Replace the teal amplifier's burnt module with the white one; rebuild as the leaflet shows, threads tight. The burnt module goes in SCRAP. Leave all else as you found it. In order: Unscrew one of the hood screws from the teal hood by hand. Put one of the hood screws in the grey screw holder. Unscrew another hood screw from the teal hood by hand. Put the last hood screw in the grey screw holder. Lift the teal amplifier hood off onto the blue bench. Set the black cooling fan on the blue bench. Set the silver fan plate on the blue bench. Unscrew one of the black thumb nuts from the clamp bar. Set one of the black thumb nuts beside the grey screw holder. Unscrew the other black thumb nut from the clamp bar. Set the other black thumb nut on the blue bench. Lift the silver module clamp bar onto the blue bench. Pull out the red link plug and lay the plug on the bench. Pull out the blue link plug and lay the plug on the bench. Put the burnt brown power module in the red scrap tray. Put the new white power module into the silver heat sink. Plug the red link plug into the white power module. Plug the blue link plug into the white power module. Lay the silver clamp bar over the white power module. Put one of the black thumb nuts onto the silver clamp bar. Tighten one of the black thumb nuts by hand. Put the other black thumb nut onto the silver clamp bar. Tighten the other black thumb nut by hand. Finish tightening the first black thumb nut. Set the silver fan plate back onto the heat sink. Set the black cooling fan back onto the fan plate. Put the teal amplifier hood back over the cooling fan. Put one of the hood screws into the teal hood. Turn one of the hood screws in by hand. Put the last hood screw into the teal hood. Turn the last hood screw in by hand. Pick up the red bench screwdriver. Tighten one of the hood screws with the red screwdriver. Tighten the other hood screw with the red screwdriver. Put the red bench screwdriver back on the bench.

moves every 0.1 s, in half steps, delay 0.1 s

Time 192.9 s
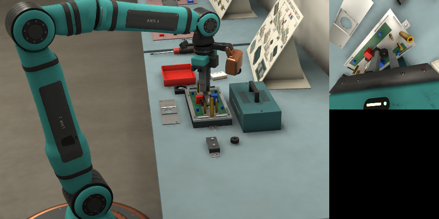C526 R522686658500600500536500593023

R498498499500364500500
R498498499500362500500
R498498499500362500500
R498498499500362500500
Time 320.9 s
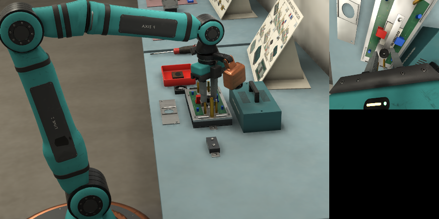C526 R524686637499600500569500572034

R498498499501364498500
R498498499501364498500
R498498499501364498500
R498498499500362500500
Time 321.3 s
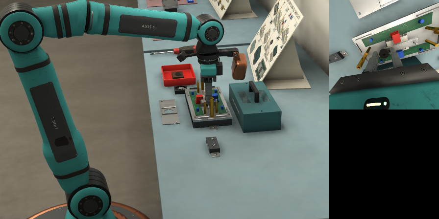C526 R524686637500600500494500600034

R498498499500362500500
R498498499500362500500
R498498499500362500500
R498498499500362500500
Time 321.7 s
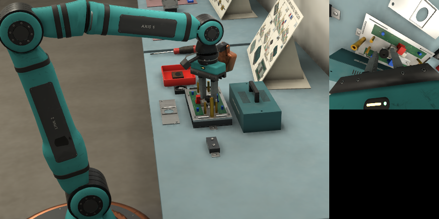C526 R524686637500600500423501563034

R500498500499362502500
R498498499499362502500
R498498499499362502500
R498498499502364501500
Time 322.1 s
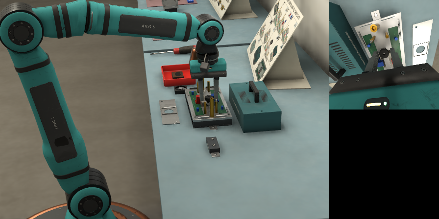C526 R524686637500600499401500486034

R498498499502388501500
R500498500500432500500
R498498499500472500500
hold
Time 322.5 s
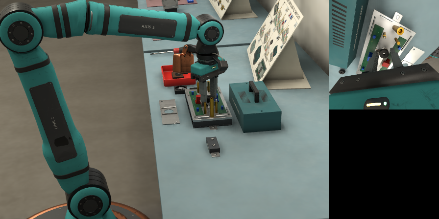C526 R524686637500600500427500432034

R498498499
hold
R498498499500500500466
R498498499
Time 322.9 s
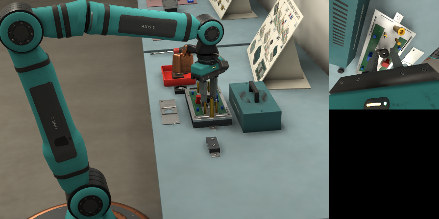C526 R524686637500600500427500431030

hold
hold
R498498499500526500500
R498498499500570500500
R498498499500610500500
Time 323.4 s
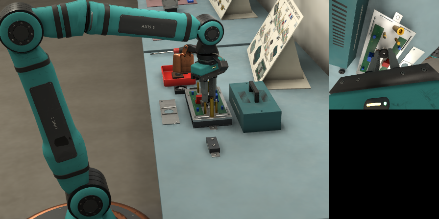C526 R524686637500600500423500436024

R498498499500632500500
R498498499500636500500
R498498499500638500500
R498498499500638500500
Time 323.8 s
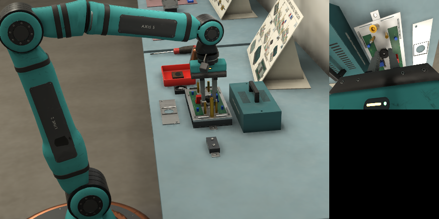C526 R524686637500600500400500508024

R498498499500638500500
R498498499500638500500
R498498499500638500500
R498498499500638500500
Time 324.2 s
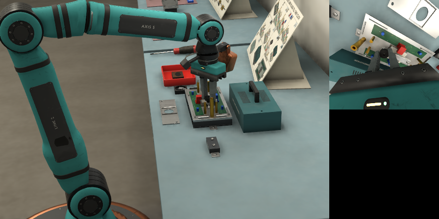C526 R524686637500600500438500579024

R498498499500636500500
R498498499500636500500
R498498499500638500500
R498498499500638500500
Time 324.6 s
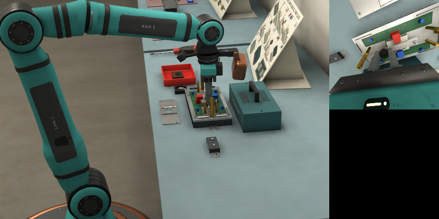C526 R524686637500600500515500599024

R498498499500638500500
R498498499500638500500
R498498499500638500500
R498498499500638500500
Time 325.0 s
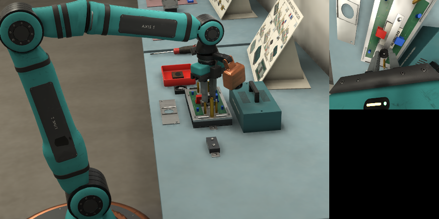C526 R524686637500600500583500555024

R498498499500638500500
R498498499500638500500
R498498499500638500500
R498498499500636500500
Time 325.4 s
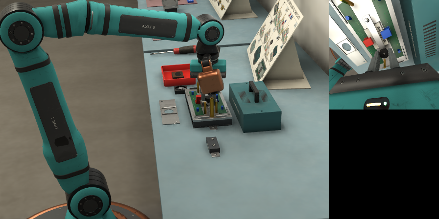C526 R524686637500600500597500476024

R498498499500636500500
R498498499500612500500
R498498499500570500500
hold
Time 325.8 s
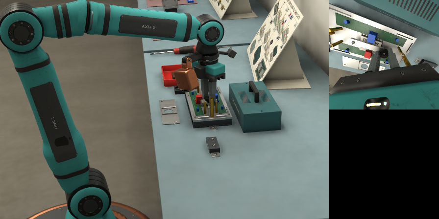C526 R524686637500600500554500416024

hold
hold
R498498499500500500510
hold
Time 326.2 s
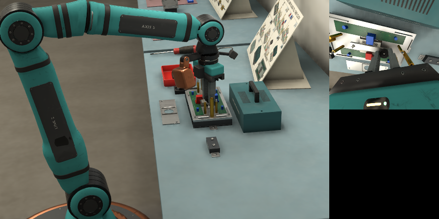C526 R524686637500600500549500413026

hold
hold
R498498499500492500500
R498498499500454500500
R498498499500410500500
